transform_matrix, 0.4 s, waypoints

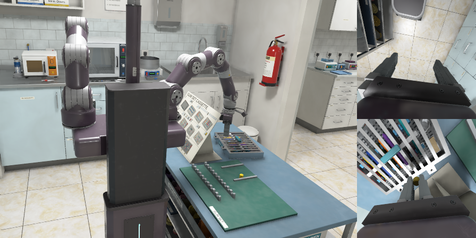R 208 -608 106, -1 -1 -100, -82 58 0, 17. L 386 148 199, 0 0 -100, 0 100 0, 94. Base. Camera -1125 254 776, 86 -36 -36, -36 -93 7
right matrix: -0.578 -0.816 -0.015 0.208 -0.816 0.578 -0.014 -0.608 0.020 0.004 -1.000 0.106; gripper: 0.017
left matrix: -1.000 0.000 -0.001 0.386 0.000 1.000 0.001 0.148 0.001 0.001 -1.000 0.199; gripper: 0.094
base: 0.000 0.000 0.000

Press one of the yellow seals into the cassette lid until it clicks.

right matrix: -0.310 -0.951 -0.005 0.278 -0.950 0.310 -0.020 -0.597 0.021 -0.001 -1.000 0.101; gripper: 0.000
